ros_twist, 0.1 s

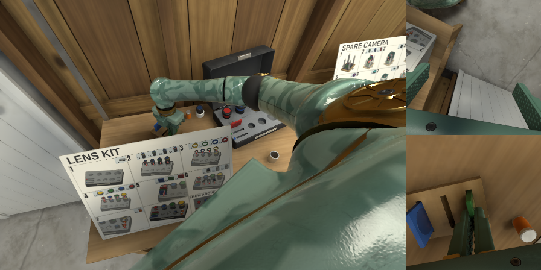R 502 -249 851, 0 0 -100, -97 -26 0, 5. L 363 268 1127, -1 1 -100, 30 95 1, 110. Base. Head -42 55. Camera 95 -48 1443, 43 -38 -82, -67 -74 0

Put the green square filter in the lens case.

right_twist: {linear: {x: -0.015, y: -0.011, z: 0.122}, angular: {x: 0.01, y: 0.02, z: -0.09}}
right_gripper: {position: 0.000}
left_twist: {linear: {x: 0.000, y: 0.000, z: 0.000}, angular: {x: 0.00, y: 0.00, z: 0.00}}
left_gripper: {position: 0.110}
cmd_vel: {linear: {x: 0.000, y: 0.000}, angular: {z: 0.00}}
head: {pan: 0.00, tilt: 0.00}
